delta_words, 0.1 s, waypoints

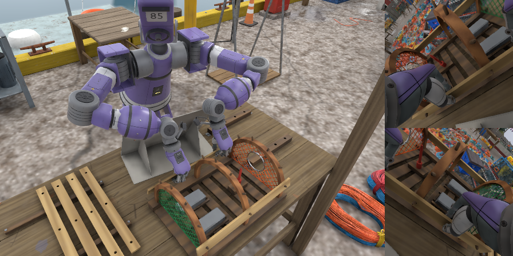R -36 856 730, -20 97 16, 62 25 -74, 6, tips 15 33 125, 21 54 125, 4 54 125, -13 54 122. L 128 855 860, -12 95 28, -62 -29 73, 6, tips 15 -33 126, 22 -53 126, 4 -55 125, -12 -55 122. Base. Camera 962, 1 64 77, 100 -2 0

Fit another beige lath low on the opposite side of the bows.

R tipaway 0 open 7t500496500i500505500m500505500r500505500 L left 1 away 1 tipaway 0 open 7t500502499i500494500m500495500r500495500 B500500500
